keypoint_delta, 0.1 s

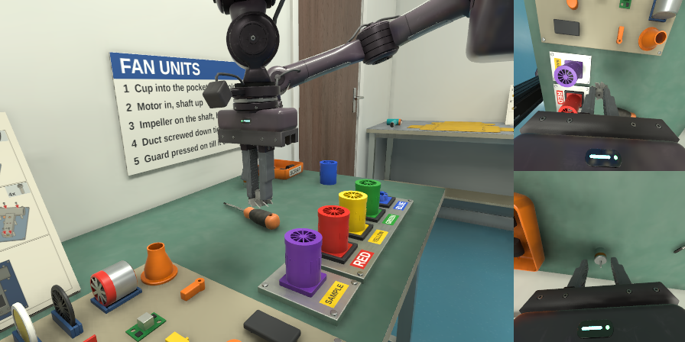R -38 240 886, -33 94 9, -26 0 -96, 42. L -2 145 438, 1 100 0, -81 0 58, 14. Base. Camera 281, -1 25 97, 100 4 0

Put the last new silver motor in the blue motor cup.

R499509499500499499500499499 L500500500505500496494500504 B500500500
